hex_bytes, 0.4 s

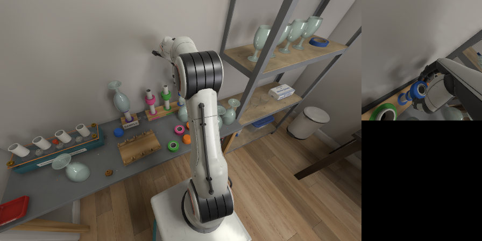R -1 541 800, -1 100 -2, 57 2 82, 57, tips 22 26 177, 33 103 178, 9 105 178, -14 61 79, -31 60 72. Base. Camera 763, 0 76 65, 100 0 0

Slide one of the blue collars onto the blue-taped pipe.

7F1809A38800800800AFE800800800800800800800800800800800800800800800800800800
